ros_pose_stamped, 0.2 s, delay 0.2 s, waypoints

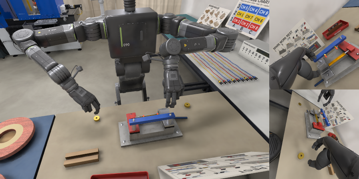R 355 -270 103, 0 0 -100, 54 84 0, 44, tips 15 17 125, 23 76 125, 6 77 125, -10 40 66, -22 39 59. L 451 83 186, 1 -1 -100, -100 8 -1, 43, tips 14 -18 125, 24 -76 126, 6 -76 126, -10 -40 66, -21 -39 59. Base. Camera 895 -127 638, -77 11 -63, 17 98 -3
right_pose: {position: {x: 0.3550, y: -0.2697, z: 0.1034}, orientation: {x: 0.280, y: 0.960, z: 0.000, w: 0.000}}
right_gripper: {position: 0.0437}
right_thumb: {thumb_x: 0.0151, thumb_y: 0.0175, thumb_z: 0.1247}
right_index: {index_x: 0.0234, index_y: 0.0757, index_z: 0.1252}
right_middle: {middle_x: 0.0059, middle_y: 0.0766, middle_z: 0.1254}
right_ring: {ring_x: -0.0098, ring_y: 0.0404, ring_z: 0.0658}
right_little: {little_x: -0.0215, little_y: 0.0393, little_z: 0.0595}
left_pose: {position: {x: 0.4507, y: 0.0829, z: 0.1864}, orientation: {x: -0.677, y: 0.736, z: -0.007, w: 0.001}}
left_gripper: {position: 0.0432}
left_thumb: {thumb_x: 0.0145, thumb_y: -0.0176, thumb_z: 0.1248}
left_index: {index_x: 0.0236, index_y: -0.0757, index_z: 0.1258}
left_middle: {middle_x: 0.0060, middle_y: -0.0758, middle_z: 0.1257}
left_ring: {ring_x: -0.0100, ring_y: -0.0399, ring_z: 0.0660}
left_little: {little_x: -0.0211, little_y: -0.0389, little_z: 0.0594}
base: {forward: 0.0000, left: 0.0000, turn_left: 0.000}

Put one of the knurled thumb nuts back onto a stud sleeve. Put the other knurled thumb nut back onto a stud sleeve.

right_pose: {position: {x: 0.3409, y: -0.2582, z: 0.0554}, orientation: {x: 0.298, y: 0.954, z: 0.000, w: 0.000}}
right_gripper: {position: 0.0438}
right_thumb: {thumb_x: 0.0152, thumb_y: 0.0178, thumb_z: 0.1247}
right_index: {index_x: 0.0233, index_y: 0.0758, index_z: 0.1251}
right_middle: {middle_x: 0.0059, middle_y: 0.0762, middle_z: 0.1253}
right_ring: {ring_x: -0.0099, ring_y: 0.0403, ring_z: 0.0654}
right_little: {little_x: -0.0214, little_y: 0.0391, little_z: 0.0595}
left_pose: {position: {x: 0.3915, y: 0.1843, z: 0.1520}, orientation: {x: -0.639, y: 0.769, z: -0.001, w: -0.001}}
left_gripper: {position: 0.0437}
left_thumb: {thumb_x: 0.0146, thumb_y: -0.0173, thumb_z: 0.1248}
left_index: {index_x: 0.0236, index_y: -0.0760, index_z: 0.1258}
left_middle: {middle_x: 0.0059, middle_y: -0.0760, middle_z: 0.1256}
left_ring: {ring_x: -0.0100, ring_y: -0.0400, ring_z: 0.0659}
left_little: {little_x: -0.0211, little_y: -0.0396, little_z: 0.0586}
base: {forward: -0.0007, left: 0.0002, turn_left: 0.000}
